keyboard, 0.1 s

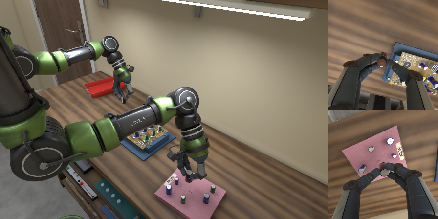R 82 540 455, -3 100 4, -59 -5 81, 11, tips 0 -14 144, 12 13 146, -12 15 147. L -189 533 904, -4 100 2, 84 5 -54, 11, tips 0 14 144, 12 -15 146, -12 -14 146. Base. Camera 1415, 0 56 83, 100 -1 0

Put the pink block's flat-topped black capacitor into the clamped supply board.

R> a13 r6 w22 q5 x11 L> a8 w12 q2 x11
